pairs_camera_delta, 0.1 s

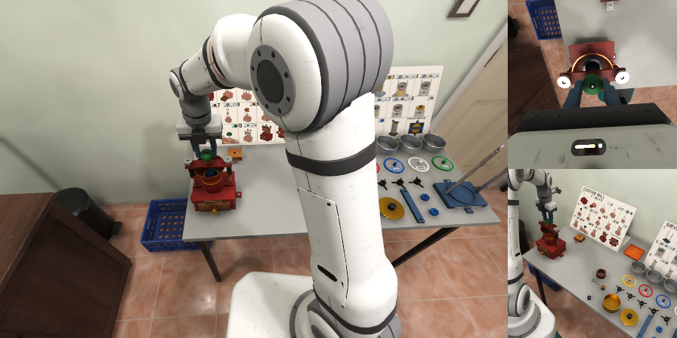R -140 -48 679, 0 63 77, 100 -4 4, 37. Base. Camera 731, 0 -63 -78

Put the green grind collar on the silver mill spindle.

position x=+0 y=+10 z=+10 rotation rx=+0.1 ry=+0.0 rz=+0.0 grip=-10 | base forward=+0 left=+0 turn_left=+0.0
